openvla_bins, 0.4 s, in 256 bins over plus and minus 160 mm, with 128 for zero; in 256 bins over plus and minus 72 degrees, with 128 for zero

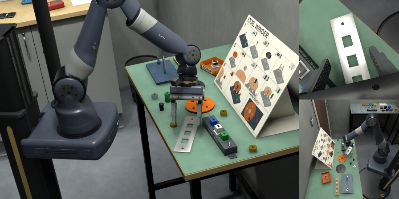R 124 74 1662, -2 100 5, -96 -3 27, 72. Base. Camera 968, -10 -86 -50

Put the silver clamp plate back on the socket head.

128 130 129 128 128 128 158 128 128 128
